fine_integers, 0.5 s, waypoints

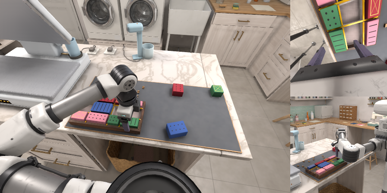R 543 121 960, 0 0 -100, 100 -4 0, 92. Base. Head 9 49. Camera 247 12 1451, 65 10 -75, 15 -99 0
54346,12086,95973,22582,21787,42,9179,0,0,0,1499,8493

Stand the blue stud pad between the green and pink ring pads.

54662,1660,96360,28045,14062,63,9179,7,-1,-1,1498,8493
